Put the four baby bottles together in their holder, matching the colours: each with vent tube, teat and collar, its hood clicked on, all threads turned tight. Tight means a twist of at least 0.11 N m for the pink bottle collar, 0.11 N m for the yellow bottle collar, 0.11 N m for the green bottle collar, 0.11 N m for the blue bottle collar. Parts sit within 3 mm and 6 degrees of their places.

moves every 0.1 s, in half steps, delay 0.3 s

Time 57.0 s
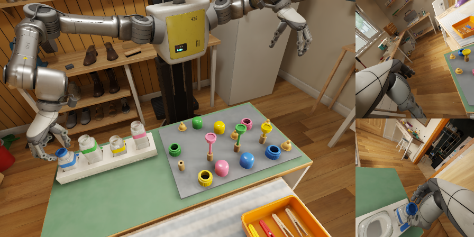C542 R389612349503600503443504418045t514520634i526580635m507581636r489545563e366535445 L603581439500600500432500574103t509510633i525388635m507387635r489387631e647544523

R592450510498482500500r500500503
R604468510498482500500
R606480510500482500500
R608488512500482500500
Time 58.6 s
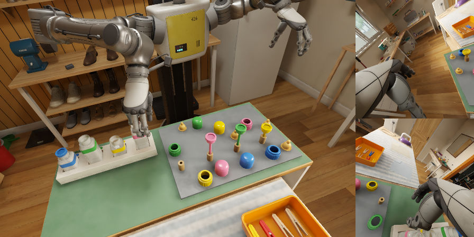C542 R474598356500600501488501401049t513518634i526584635m507583636r489543571e395535412 L603581439500600500432500574103t509510633i525388635m507387635r489387631e647544523

R607498512498482500500
R607500512500482500500
R607500512500482498500
R607500512498484498500
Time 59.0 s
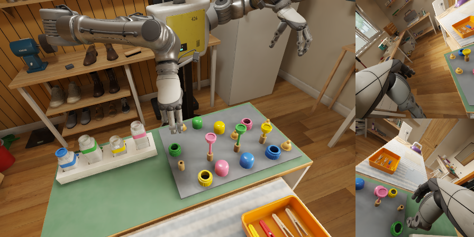C542 R497598358500600501501501400049t513518634i526584635m507583636r489543571e412534402 L603581439500600500432500574103t509510633i525388635m507387635r489387631e647544523

R607498512498484498500
R606500510498482498500
R604506510498482500500
R594518510498484500500
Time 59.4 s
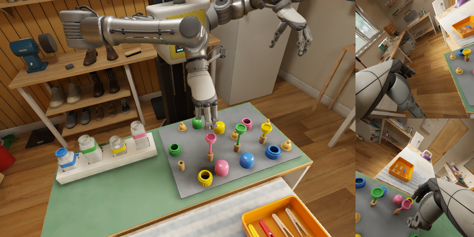C542 R521598360500600501514501401049t513518634i526584635m507583636r489543571e431535396 L603581439500600500432500574103t509510633i525388635m507387635r489387631e647544523

R580526508500488498500
R547530504500494498500
R516530502
R498518502
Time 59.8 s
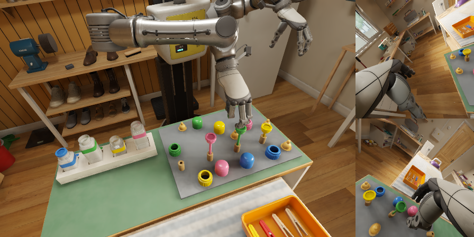C542 R542602362499600500525501403049t513518634i526584635m507583636r489543571e448539393 L603581439500600500432500574103t509510633i525388635m507387635r489387631e647544523

R496504503
hold
hold
hold
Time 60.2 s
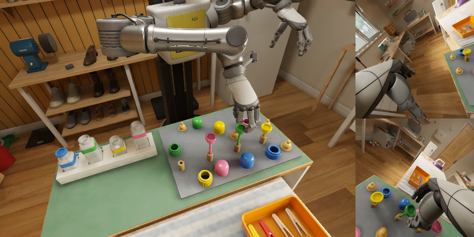C542 R544606362500600500526500403049t513518634i526584635m507583636r489543571e451541393 L603581439500600500433500574103t509510633i525388635m507387635r489387631e647544523

hold
R494498501
R494498501
hold
hold
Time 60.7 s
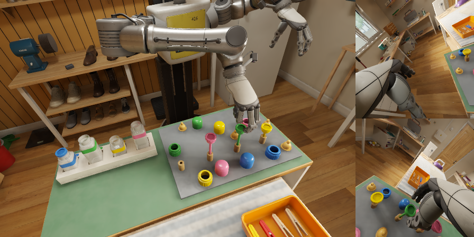C542 R544606362500600500526500403049t513518634i526584635m507583636r489543571e451541393 L603581439500600500432500574103t509510633i525388635m507387635r489387631e647544523

R494508499t500502500i500499500m500497499
R492518499t501505500i500495500m500494499
R494524499t501508500i500492500m500491500
R498524500t502510500i500490500m500490500
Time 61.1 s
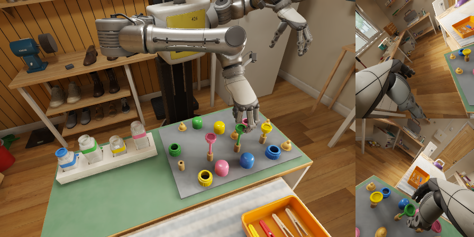C542 R544606362500600500526500403049t513518634i526584635m507583636r489543571e450542393 L603581439500600500432500574103t509510633i525388635m507387635r489387631e647544523

R498514502t501505500i500495500m500495500
Rt500503500i500495500m500496500
Rt500502499i499499499m499499499
Rt500508498i499497499m499496499r500500498
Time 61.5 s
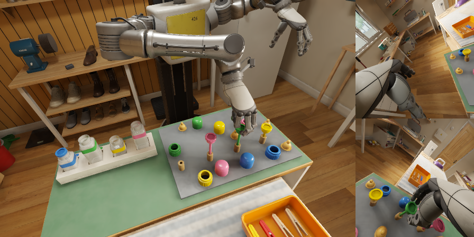C542 R543611362500600500526500403031t515527634i526575635m507573635r489543571e450544392 L603581439500600500432500574103t509510633i525388635m507387635r489387631e647544523

R498498500t501514497i499495499m500495498r500500497
R498486500t501513497i499494499r500500497
R498470502t501513497i499492498m500494498r500500497
R498442502t500512497i499491498m500493498r500500497
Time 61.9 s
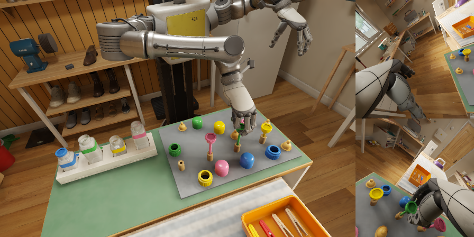C542 R543611362500600500526500403029t515528634i525574635m506571635r489543570e450544392 L603581439500600500433500574103t509510633i525388635m507387635r489387631e647544523

R494418501t500512497r500500497
R478406501500506500500t500513497r500501497
R460406501500512500500t500513497i499493499r500501497
R439416500500514500500t500513497r500501497
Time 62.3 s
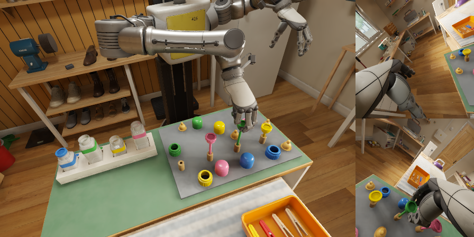C542 R543603362500600500526500403027t515529634i526573635m507570635r489543566e449538394 L603581439500600500433500574103t509510633i525388635m507387635r489387631e647544523

R423430498500516500500t500513497
R411444498500516500500t500513497i499493498r500501498
R405452496500516502500t500513497e430472521
R399464495502516502500t500513497r500502499
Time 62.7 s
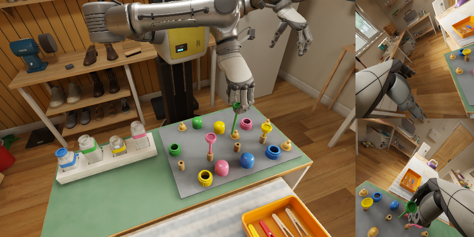C542 R534584361500600500518500402027t515528634i526573636m507570635r489545562e439529397 L603581439500600500433500574103t509510633i525388635m507387635r489387631e647544523

R397470495500516500500t500513497
R395478498500516500500t500513497m499495498
R395482498500516502500t500513497
R395486496502516502500t500513497
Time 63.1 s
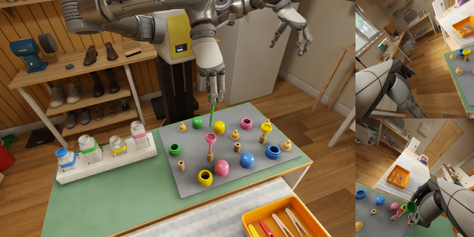C542 R513575360501600500506500400027t515528634i526573635m507570635r489546560e422525402 L603581439500600500433500574103t509510633i525388635m507387635r489387631e647544523

R397488495502516502500t500513496
R397488497500516502500t500513496
R397486497500516502500t500513497
R395486498500516500500t499513497
